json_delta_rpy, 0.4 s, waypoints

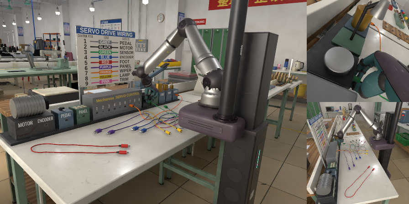R 577 -134 60, 19 -2 -98, -5 -100 1, 10, tips 15 33 124, 24 59 126, 6 59 125, -10 43 56, -22 42 51. Base. Camera -345 893 403, 63 -74 -25, -75 -66 4

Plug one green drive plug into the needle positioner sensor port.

{"arm": {"position": {"x": 1.2, "y": 0.4, "z": -0.4}, "rotation": {"roll": 0.0, "pitch": 0.0, "yaw": -0.1}, "grip": 0.16, "thumb": {"thumb_x": 0.0, "thumb_y": -3.5, "thumb_z": 0.0}, "index": {"index_x": 0.2, "index_y": 3.5, "index_z": 0.1}, "middle": {"middle_x": 0.1, "middle_y": 3.5, "middle_z": 0.2}, "ring": {"ring_x": 0.7, "ring_y": -0.5, "ring_z": -0.2}, "little": {"little_x": 0.5, "little_y": -0.5, "little_z": 0.6}}, "base": {"forward": -0.2, "left": 0.2, "turn_left": 0.0}}
